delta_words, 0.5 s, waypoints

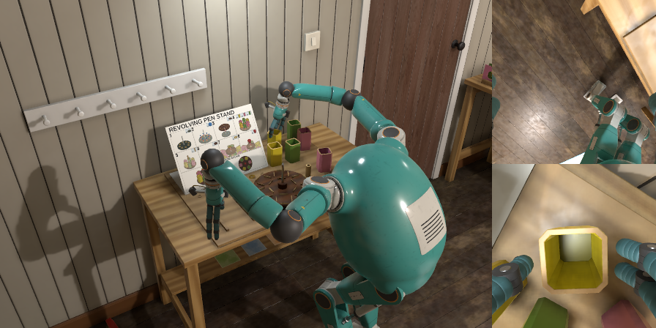R 101 1103 1965, -22 97 10, 45 1 89, 71, tips 0 -44 145, 12 44 146, -12 44 147. L -128 989 1176, 0 100 0, 15 0 99, 126, tips 0 75 145, 12 -74 147, -12 -74 147. Base. Camera 1998, -2 55 84, 100 3 0

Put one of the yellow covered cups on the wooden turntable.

R left 1 down 17 tipaway 0 close 12t500507500i500494500m500494500 L right 0 B500500500
